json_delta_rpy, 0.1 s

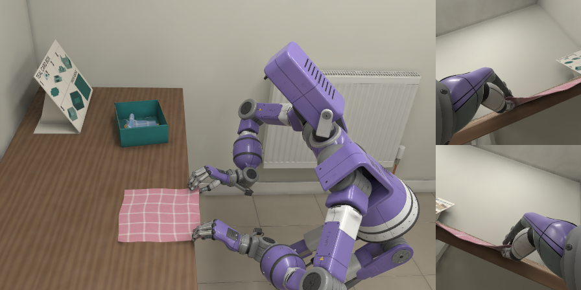R 517 -112 20, 84 31 -44, 47 0 88, 6, tips 15 33 124, 21 54 126, 4 55 126, -13 55 122. L 516 119 20, 84 -31 -45, -47 -1 -88, 0, tips 15 -38 125, 21 -53 126, 4 -50 126, -12 -52 122. Base. Camera 608 1202 1051, -11 -84 -54, -99 9 6

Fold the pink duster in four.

{"right": {"position": {"x": 0.0, "y": -0.1, "z": -0.5}, "grip": 0.00, "thumb": {"thumb_x": 0.0, "thumb_y": 1.7, "thumb_z": 0.0}, "index": {"index_x": 0.0, "index_y": -1.7, "index_z": -0.9}, "middle": {"middle_x": 0.0, "middle_y": -1.6, "middle_z": 0.0}, "ring": {"ring_x": 0.0, "ring_y": -1.6, "ring_z": 0.0}}, "left": {"thumb": {"thumb_x": -0.1, "thumb_y": -1.5, "thumb_z": 0.9}, "ring": {"ring_x": 0.0, "ring_y": 1.5, "ring_z": 0.2}}}
